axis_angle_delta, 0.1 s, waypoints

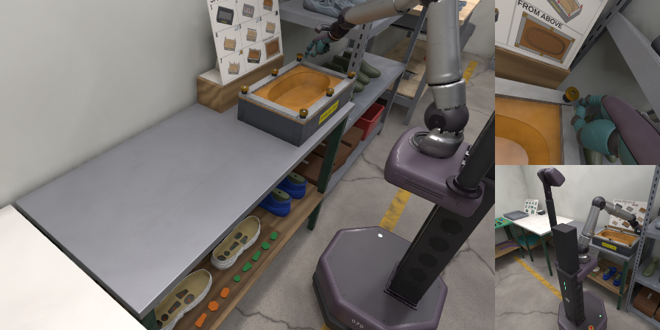R 598 -230 955, 0 0 -100, 87 -50 0, 0, tips 33 78 95, 29 110 122, 5 40 64, -10 38 58, -22 38 54. Base. Camera 57 1066 1509, 42 -64 -64, -81 -59 7

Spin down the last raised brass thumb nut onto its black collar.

position: 0.9 2.5 -0.4; rotation: -0.22 -0.23 -0.95 0.8; thumb: 0.0 0.0 0.0; index: 0.0 0.0 0.0; middle: 0.0 0.0 0.0; ring: 0.0 0.0 0.1; little: 0.0 0.0 0.0
base: 0.0 0.0 0.0
